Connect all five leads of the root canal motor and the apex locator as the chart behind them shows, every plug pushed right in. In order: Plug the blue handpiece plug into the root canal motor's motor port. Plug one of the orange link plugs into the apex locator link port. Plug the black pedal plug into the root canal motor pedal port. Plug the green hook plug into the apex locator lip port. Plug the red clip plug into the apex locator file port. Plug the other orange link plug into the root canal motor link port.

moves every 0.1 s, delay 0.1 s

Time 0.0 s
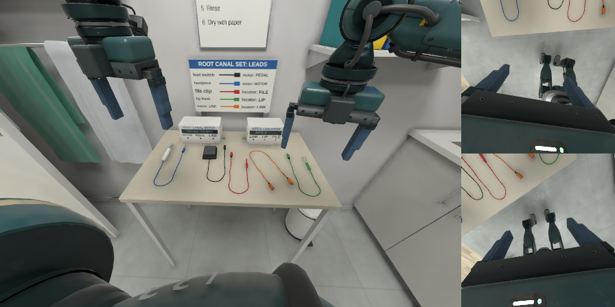C539 R540553317500600499594500466110e598511270 L454537320500600499594500466110e390493282

hold
B504501503
B514502510
B527505520
B539508530
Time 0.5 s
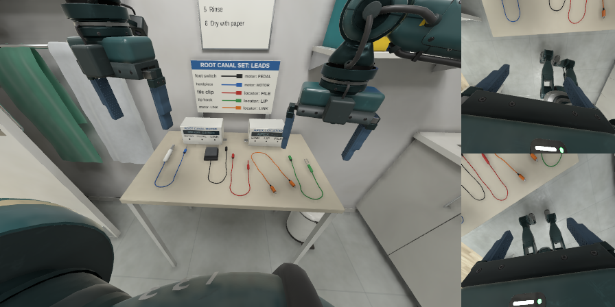C539 R540552318500600500594500466110e598511269 L454537320500600500594500466110e390493282

B549510537
B556511542
B560512545
B560512545
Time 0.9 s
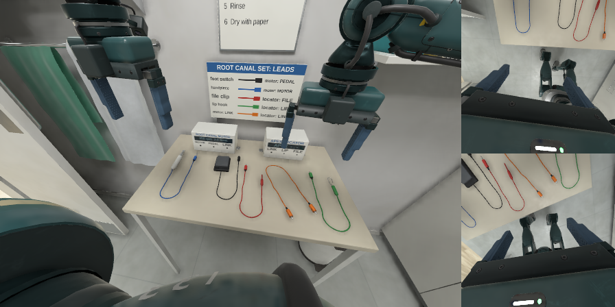C539 R540552317500600500594500466110e598511265 L454537320500600500594500466110e390493281

B556512543
B549511538
B540508531
B529505522
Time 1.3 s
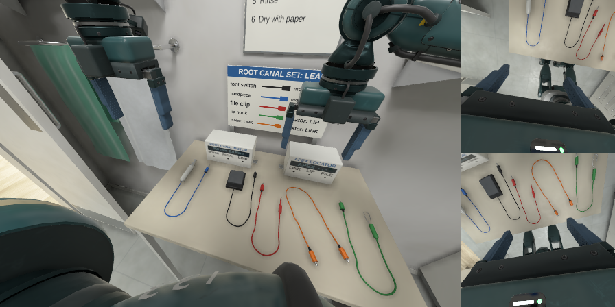C539 R540553317500600499594500466110e598511266 L454537320500600499594500466110e391493281

B516503512
hold
hold
hold
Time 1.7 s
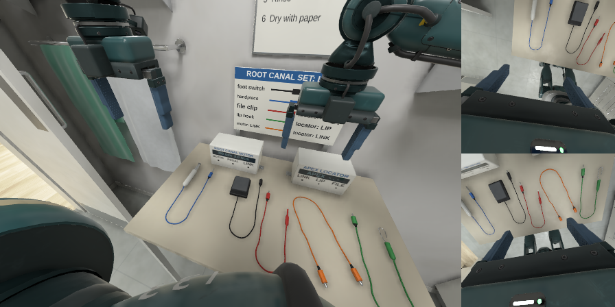C539 R540553317500600499594500466110e598511270 L454537320500600499594500466110e390493282

hold
hold
hold
hold
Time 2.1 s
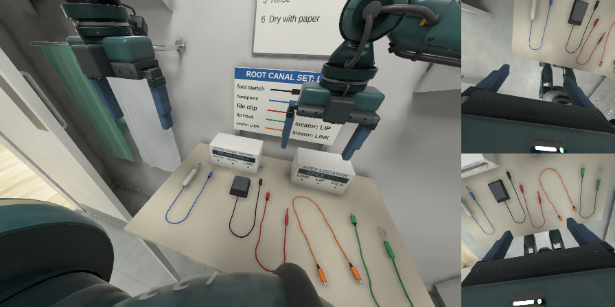C539 R540553317500600499594500466110e598511270 L454537320500600500594500466110e390493282

hold
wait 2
L498500502500499499500
L495501504501497499500
L492502506501496498500e494504496
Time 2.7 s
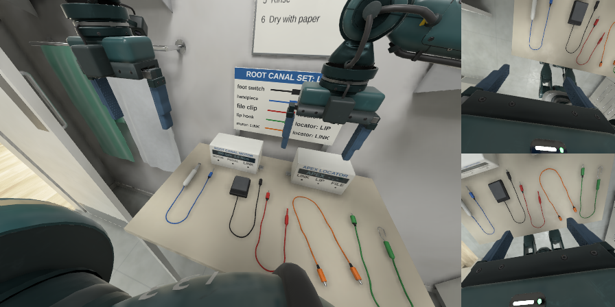C539 R540552317500600499594500466110e598511270 L454537321501600500594499466110e390494282

L490502508501495497500e492506494
L488503510502494496500e490508493
L485505511502492496500e489511493
L483506512502491495500e488513493
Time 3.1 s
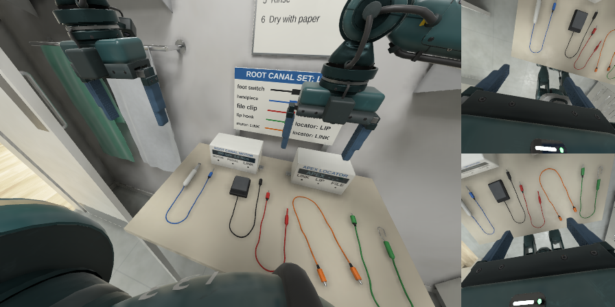C539 R540553317500600499594500466110e598511270 L450538324505600502596496474110e386496280

L482508514502491494500e486515493
L481510515502491494500e486517493
L480513515502490494500e486520494
L479516516501489493500e485523494
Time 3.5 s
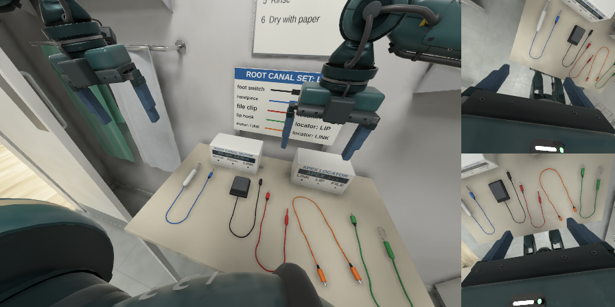C539 R540553317500600500594500466110e598511270 L442542330513599506598487487110e381503277

L480519516501490493500e486524496
L482523516501491493500e487526497
L485526516500491493500
L489529517499491493500
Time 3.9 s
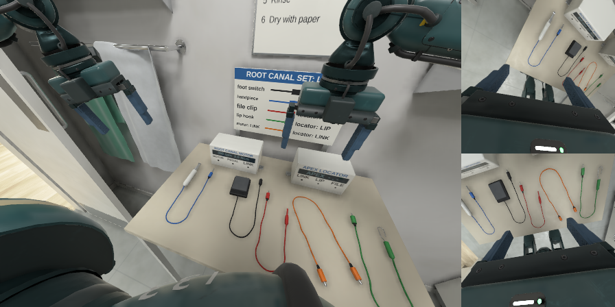C539 R540553317500600500594500466110e598511270 L433550337523597510597476502110e374514275

L493531517499493493500e492531505
L497534516499494493500e494533508
L503536516499496494500e496532510
L509537515499497495500e499532514
